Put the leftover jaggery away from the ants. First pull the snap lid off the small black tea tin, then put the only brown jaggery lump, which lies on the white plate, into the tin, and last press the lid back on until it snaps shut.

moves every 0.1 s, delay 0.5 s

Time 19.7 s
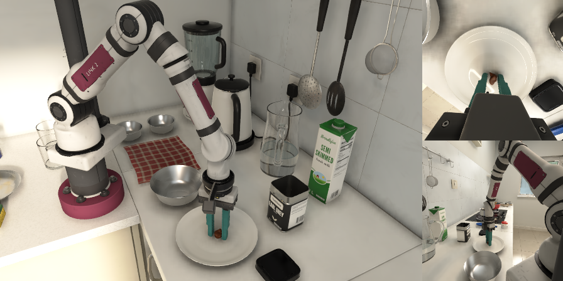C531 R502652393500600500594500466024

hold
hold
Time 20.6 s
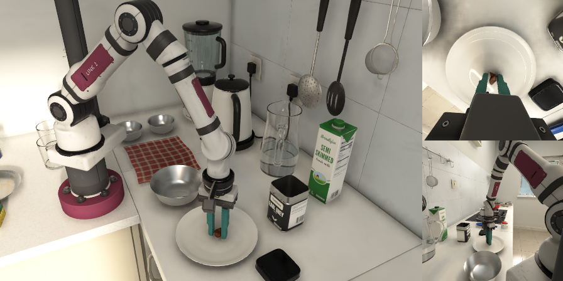C531 R502650393500600500594499466021

R519481507501518500500
R518482506500518500500
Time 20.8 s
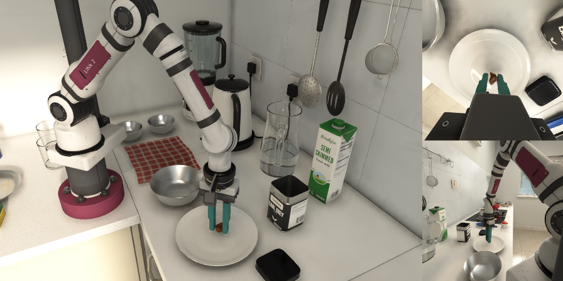C531 R503645393501600500594499465021

R518483506500518500500
R518483507500519499500
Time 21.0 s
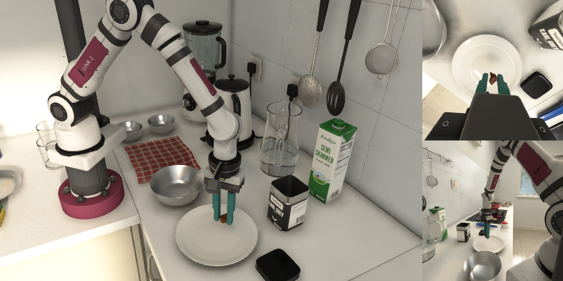C531 R506639395500600499590500457021

R519482507500519500500
R522482508500518500500
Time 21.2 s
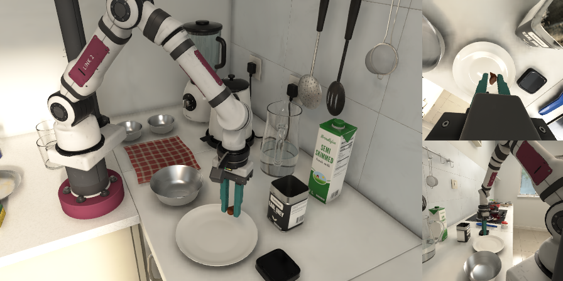C531 R510634396500600500584500446021

R527484510501517500500
R536487513501512499500
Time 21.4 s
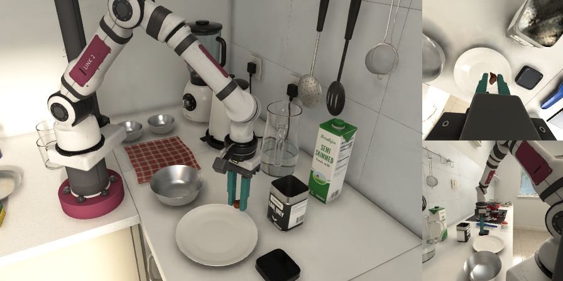C531 R514631397500600499576500435021

R543491515
R543496515500501499500
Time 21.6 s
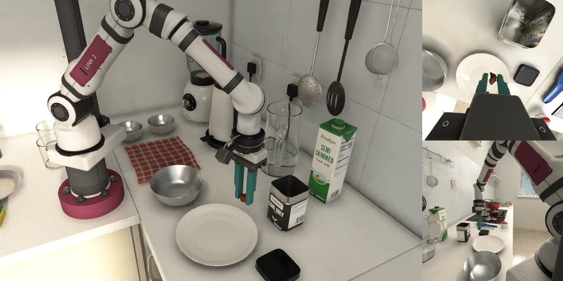C531 R518627399500600499567500425021

R538500514
R527502510
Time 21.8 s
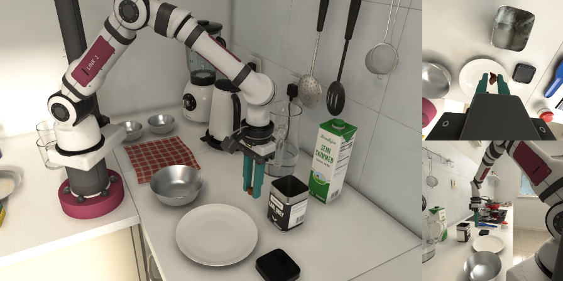C531 R523623401500600499556500417021

R517502506
R509501502
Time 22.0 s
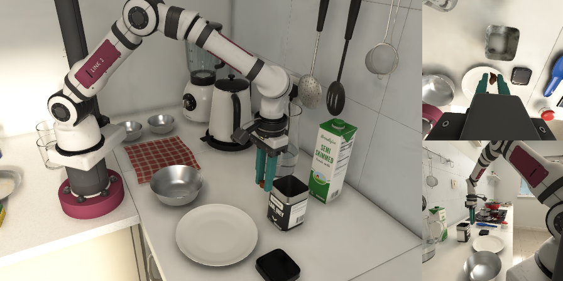C531 R531621403500600500550500413021

hold
hold
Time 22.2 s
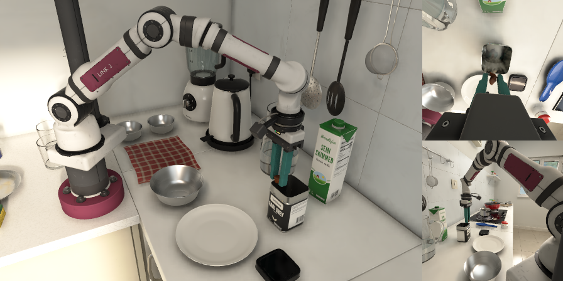C531 R539620406500600500549500413021

hold
R500505500
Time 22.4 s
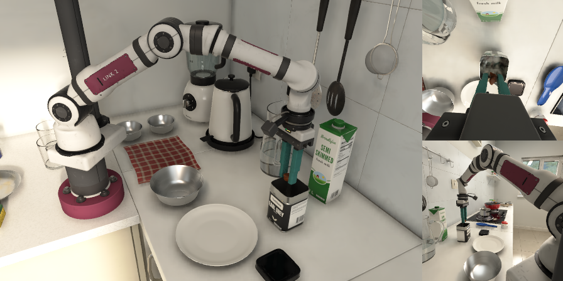C531 R544620408500600500549500413021

R500511500
R500521500
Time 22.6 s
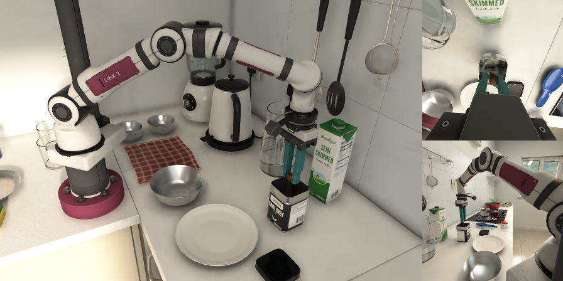C531 R546620409500600500550500413021

R501529500
R500536500
R500539500
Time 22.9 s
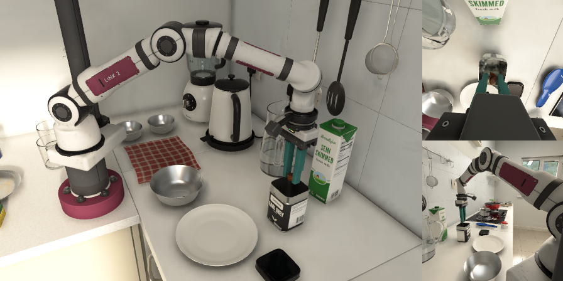C531 R546620409500600500550500413021

R500539500500500500500
R500537500
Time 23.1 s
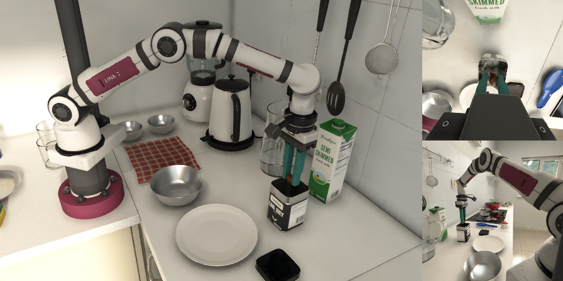C531 R546623409500600500550500413021

R500530500
R500522500
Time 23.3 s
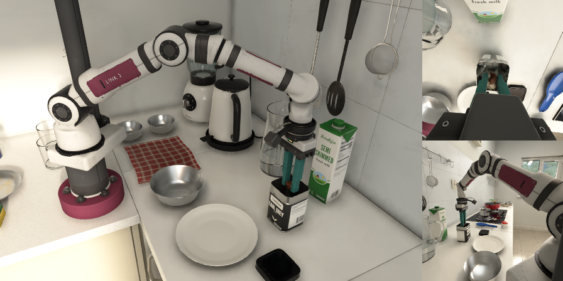C531 R546628409500600500550500413021

R500514500
R500509500500500500507
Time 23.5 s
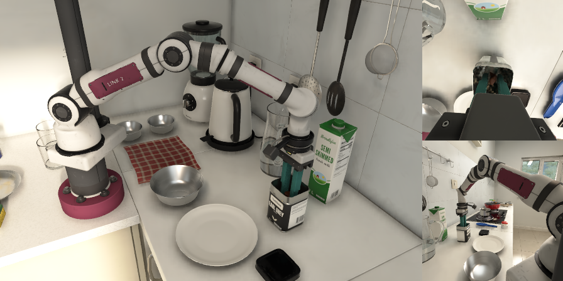C531 R546637409500600500550500413021

hold
R500501500
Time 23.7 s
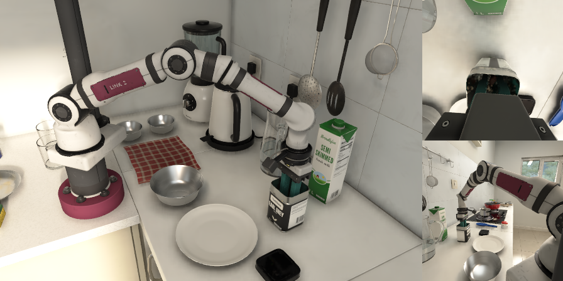C531 R546645409500600500550500413021

hold
hold
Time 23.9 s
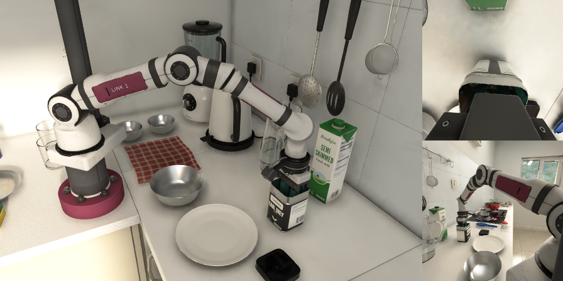C531 R546650409500600500550500413021

hold
R500495500
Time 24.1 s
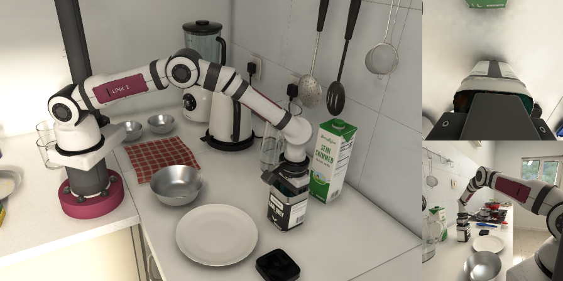C531 R546652409500600500550500413021

R500487500
R500475500
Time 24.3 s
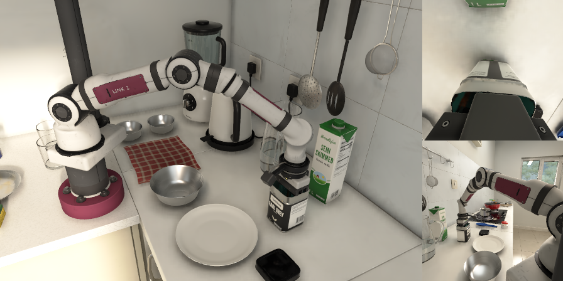C531 R546652409500600500550500413028

R500464500
R500455500
R500451500
R500455499
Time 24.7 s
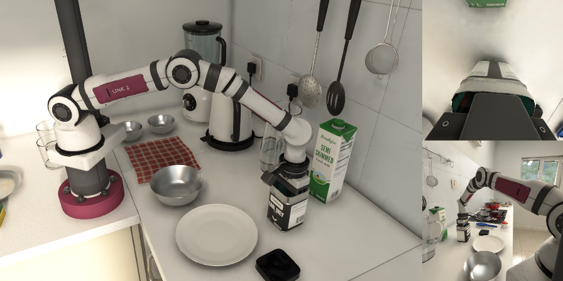C531 R546651409500600500550500413028

R499464497
R497478489
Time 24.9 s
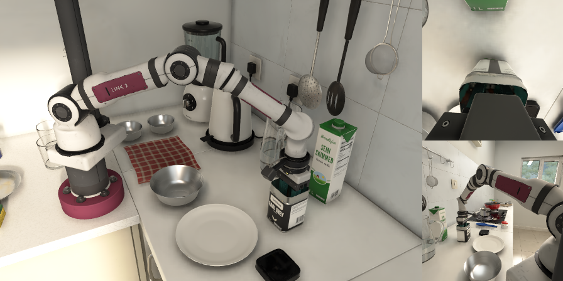C531 R546646409500600500550500413028

R494489479500500500540
R490496467500500500540
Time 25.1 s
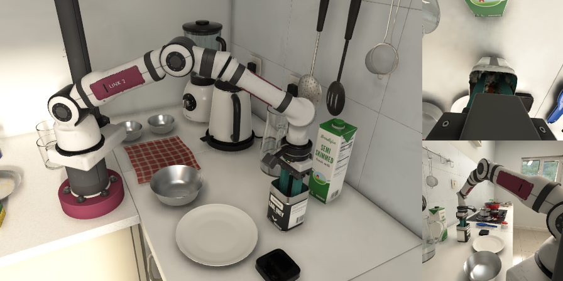C531 R546637409500600500550500413028

R487499457500500500540
R486501452500500500539
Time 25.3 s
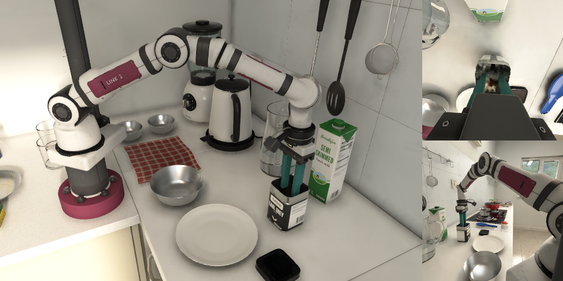C531 R546627409500600500550500413028

R486504451
R487514456
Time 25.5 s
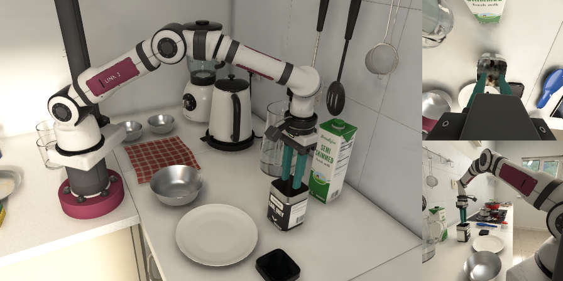C531 R545622407500600500550500413028

R489524463
R491535470
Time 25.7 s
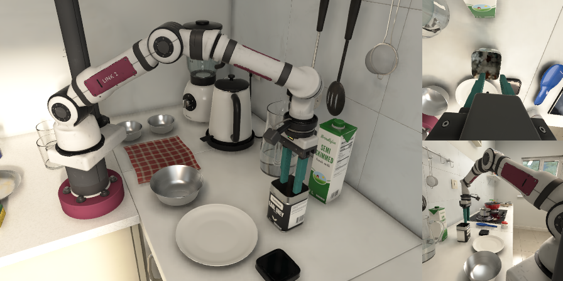C531 R543621400500600500550500413041

R493541475
R495541484
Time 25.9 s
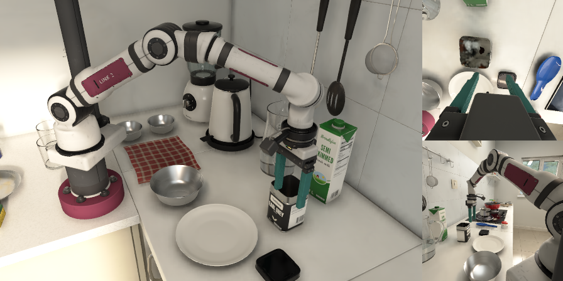C531 R540621390501600501550500413068

R497535491
R499525497499500500500
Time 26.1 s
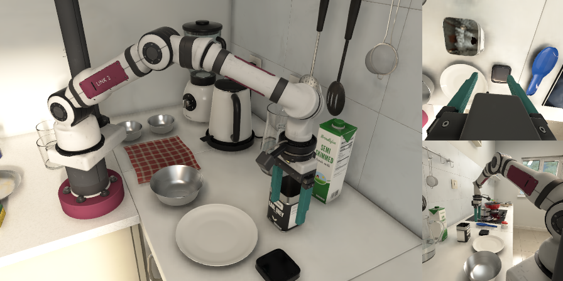C531 R538623381501600501550501413068

R500517499
R501509500
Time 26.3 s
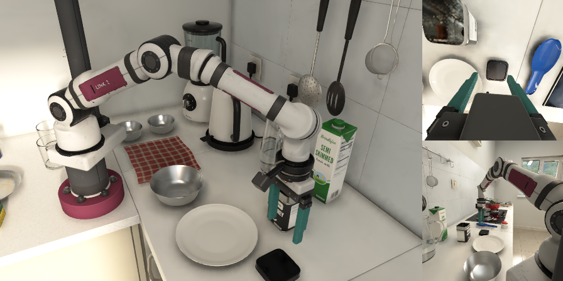C531 R536630374500600501550501413068

hold
hold
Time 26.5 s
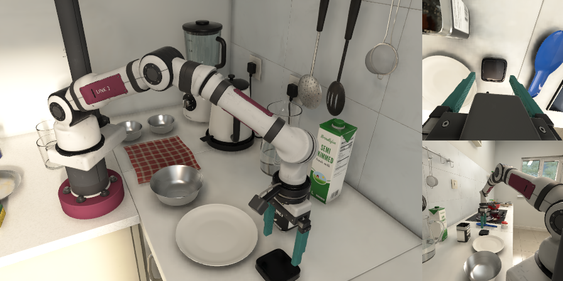C531 R534639371500600501550501413080

hold
R499503501497500499500
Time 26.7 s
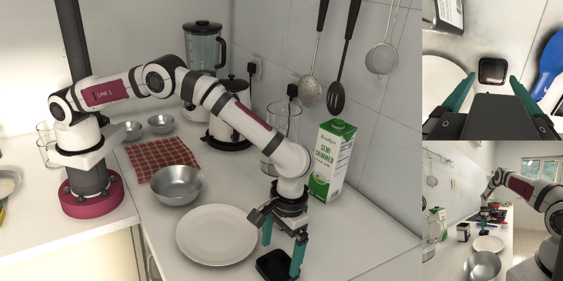C531 R534645370500600501550501413080

R499505502495500497500
R499505502
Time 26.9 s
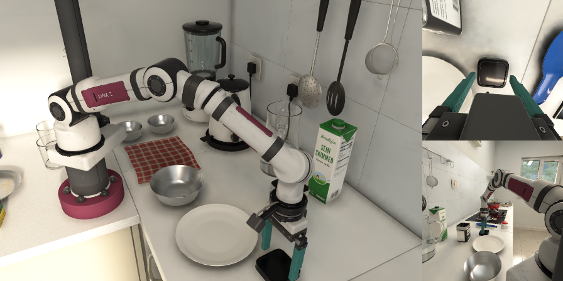C531 R534647370500600500550500413080

R500504500
R501502498
R501501497
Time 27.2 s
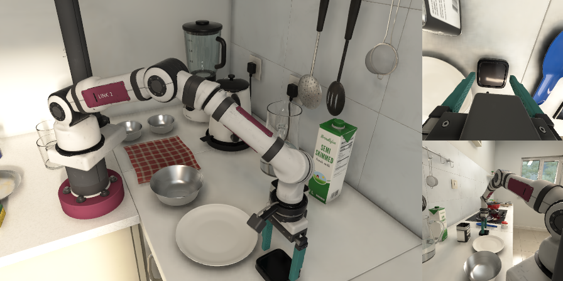C531 R534647370500600500550500413080

R501501498502501501500
R500503500504501503500
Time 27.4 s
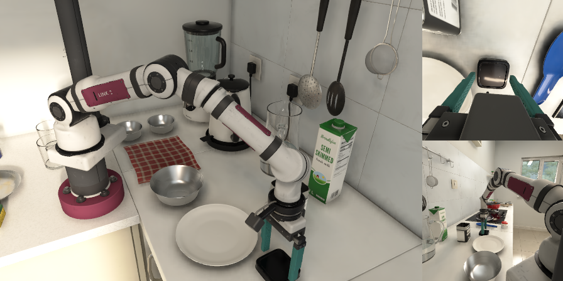C531 R534648370502600497550496413080

hold
hold
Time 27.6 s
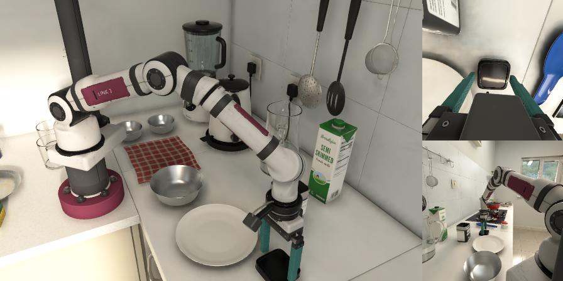C531 R534649370503600496550495413080

R500501501501500500500
R500501501501500500488
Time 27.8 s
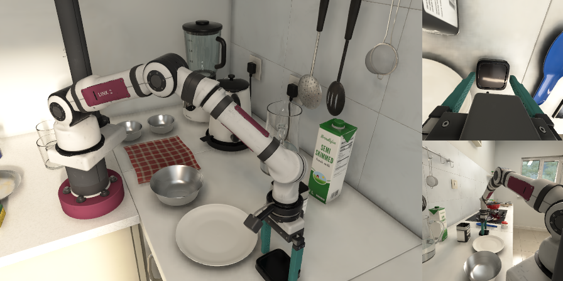C531 R534649370503600496550495413080

hold
hold
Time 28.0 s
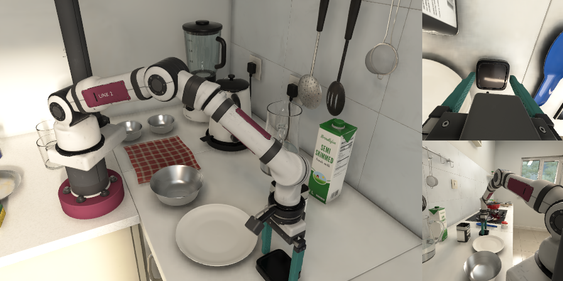C531 R534650370501600498549498413080

hold
hold
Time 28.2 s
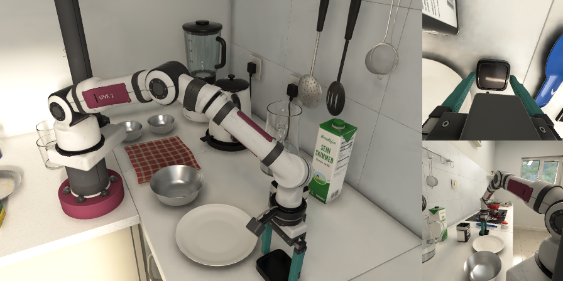C531 R534650370500600499549499413080

hold
R500495500
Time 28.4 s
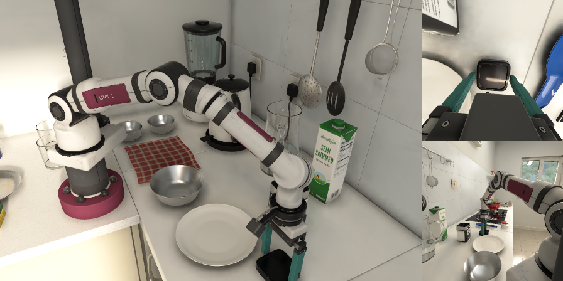C531 R534650370500600500549500413078

R500488500
R500476502
R501466506
R503457512
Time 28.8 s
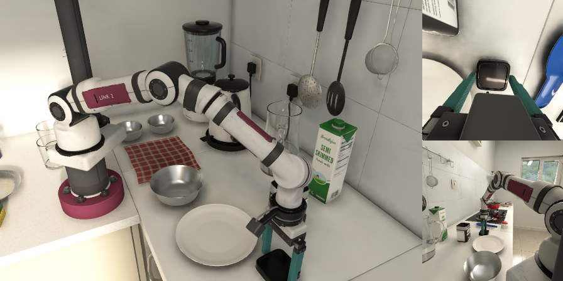C531 R534650370500600500549500413077

R505452517
R505453520
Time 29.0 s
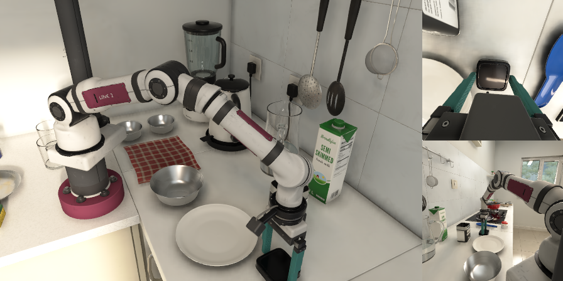C531 R534649370500600500549500413077

R506459523
R507471528500500499500
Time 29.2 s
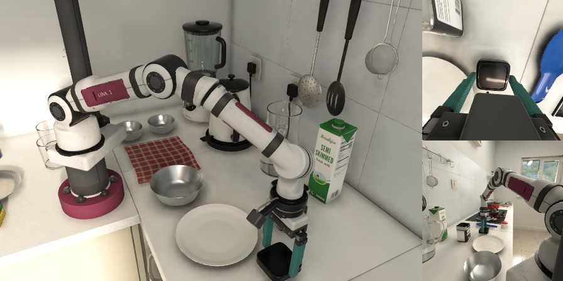C531 R534643370500600500549500413077

R509483536499499497500
R511492544499499496500
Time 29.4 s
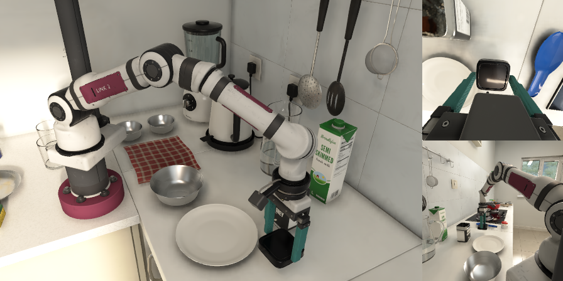C531 R535634373500600500549500413077

R512498549499500495500
R512501547500500496500
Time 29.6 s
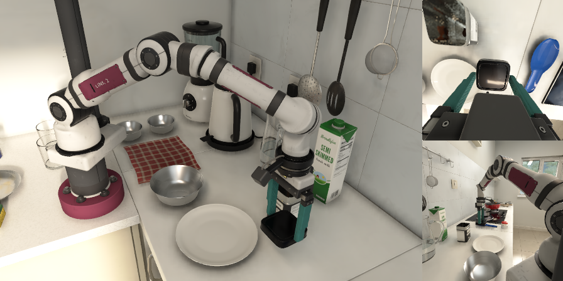C531 R536624377500600500549500413077

R510502540500500497500
R507503528
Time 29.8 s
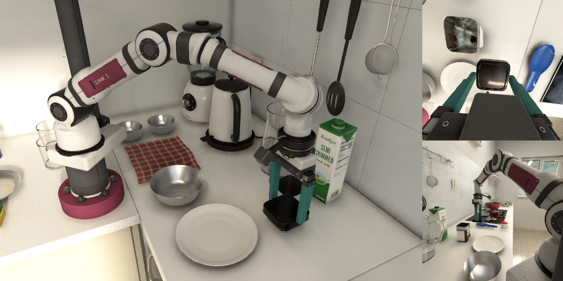C531 R538619384501600499549499413077

R504503517
R502502508
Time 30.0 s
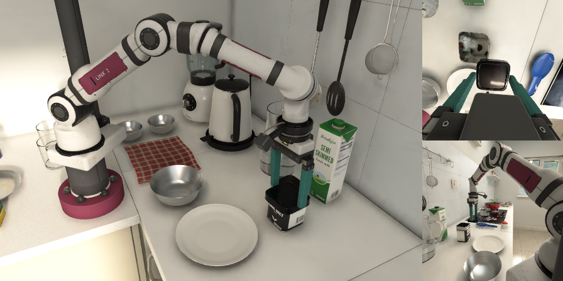C531 R540617393505600498550496413077

hold
hold
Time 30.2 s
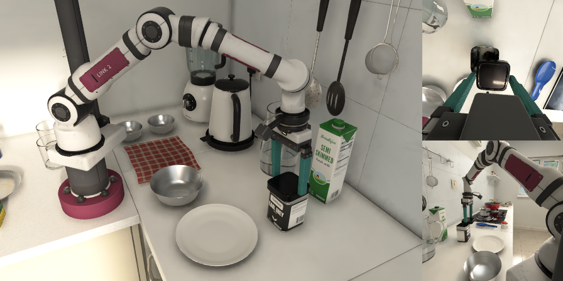C531 R543618403507600497549494413077

R501500500
hold
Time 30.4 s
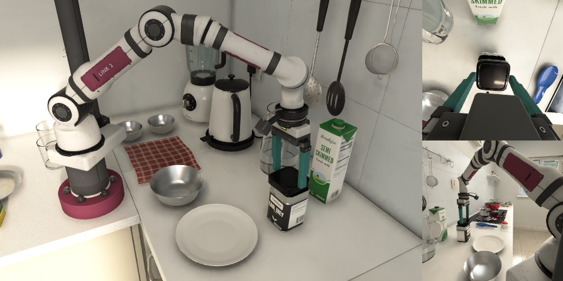C531 R544618408508600497549493413077

R500500500
hold
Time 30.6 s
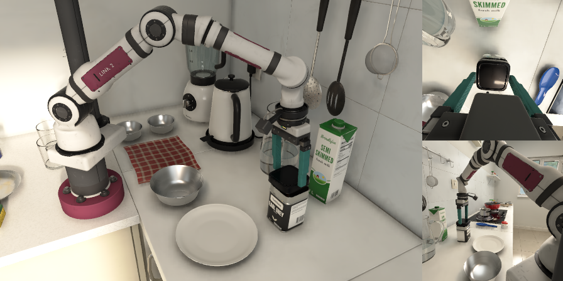C531 R544619409508600497549494413077

R500503499
R500507499
R500507500
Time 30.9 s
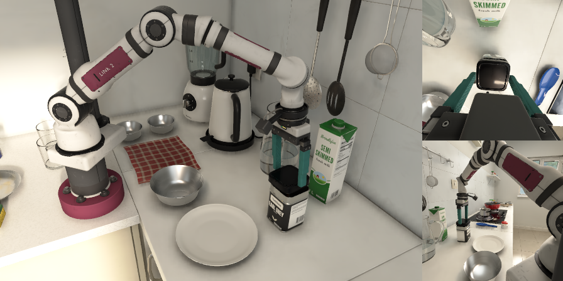C531 R544619409508600497549494413077

R500505500
R501502500
R503501499
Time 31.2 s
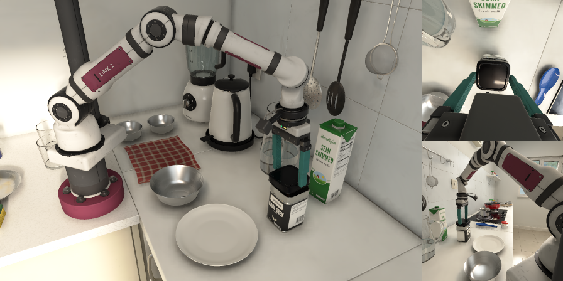C531 R544619409508600497549494413077

R504500499
R503500499
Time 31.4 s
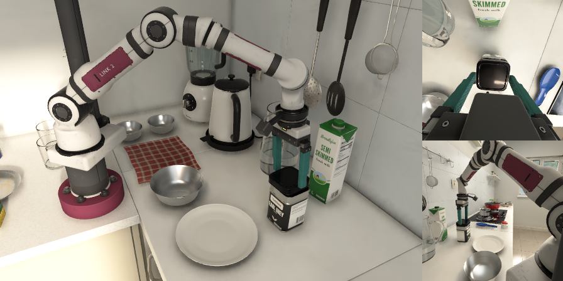C531 R544620409508600497549494413077

R502501500501500502500
R501502500502500504500
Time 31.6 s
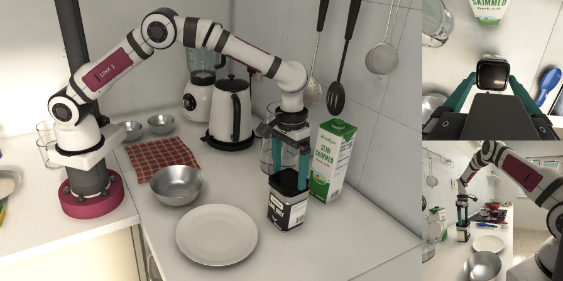C531 R544621409508600497549494413077

R501503499502499505500
R501503499501499505500
